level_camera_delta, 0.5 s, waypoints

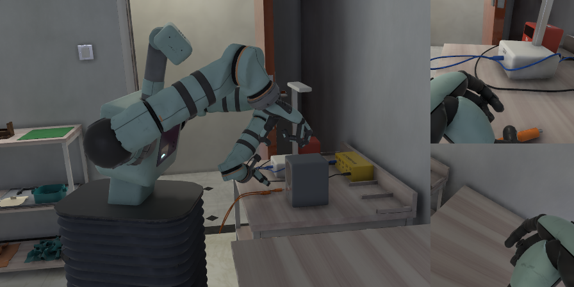R 131 244 859, -8 96 27, 99 10 -8, 37, tips 13 5 95, 13 74 96, 5 37 62. L 157 535 1417, 78 61 11, 14 0 -99, 12, tips 14 -22 91, 15 -56 92, 5 -37 63. Base. Camera 574, -2 26 97, 100 6 0

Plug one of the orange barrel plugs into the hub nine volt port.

R499500500m500500500 L534534505500500500499t500500499i500500500m499500500 B500500500
